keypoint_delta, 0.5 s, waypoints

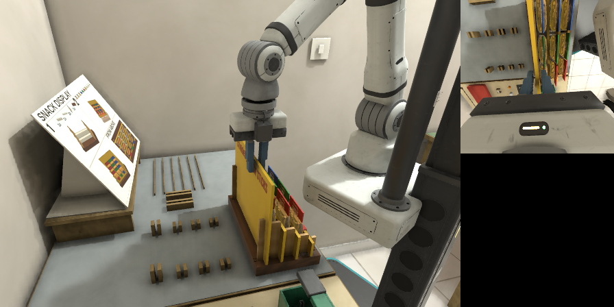R 57 309 554, 0 100 0, 97 0 23, 16. Base. Camera 537, 0 45 89, 100 0 0

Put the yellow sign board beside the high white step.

R500481502 B500500500
